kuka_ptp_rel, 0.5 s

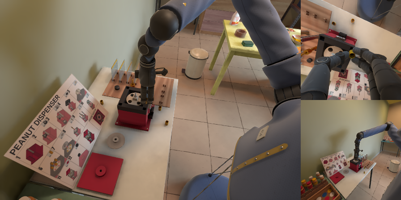R joints 130 24 -112 115 -68 31 57, 641 -24 219, -1 3 -100, -56 83 3, 6, tips 0 -15 176, 15 14 178, -15 13 178. Torso joints 498. Base. Camera 402 451 788, 28 -61 -74, -89 -46 5

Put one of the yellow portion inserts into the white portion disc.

PTP_REL {A1 -3.73, A2 -1.86, A3 -3.10, A4 -10.81, A5 -0.66, A6 -0.36, A7 3.62}
GRIP(0.0)
